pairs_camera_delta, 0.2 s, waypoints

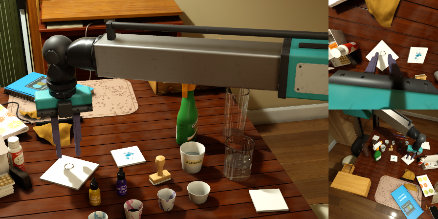R -240 103 1222, -2 87 50, 96 -11 24, 35. Camera 750, 2 -87 -49

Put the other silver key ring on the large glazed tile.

position x=+14 y=-49 z=-14 rotation rx=+0.0 ry=+0.0 rz=-0.1
